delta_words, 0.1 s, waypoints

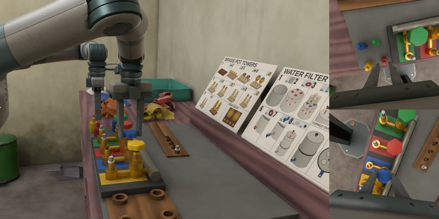R -100 321 924, -1 100 -1, 89 1 45, 50. L -265 346 1204, 0 100 0, 24 0 -97, 32. Base. Camera 1277, 1 25 97, 100 -4 0

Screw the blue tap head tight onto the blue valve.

R up 1 near 1 ccw 12 open 14 L right 0 tipaway 0 B500500500
